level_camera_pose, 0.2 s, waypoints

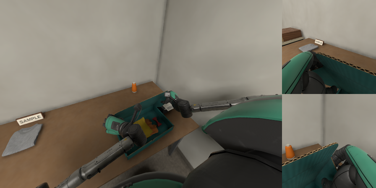R 152 454 461, -45 77 45, 45 -25 86, 27, tips 13 26 123, 17 72 124, 5 63 127, -13 55 120, -28 53 109. L -139 454 299, -15 77 62, 96 26 -8, 32, tips 13 -23 124, 29 -67 126, 5 -71 129, -15 -78 123, -36 -73 113. Base. Head -26 41. Camera 688, 0 66 75, 100 0 0
R538614365455577545545475586027t500500500i500500500m500500500r500500500l500500500 L465614325485577562596526492032t500500500i500500500m500500500r500500500l500500500 B500500500 E500500

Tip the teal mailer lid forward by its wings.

R537613365454577545544476586011i502496499m501493498l501501500 L466614325486577562596525491017m500509498r502514499l503485497
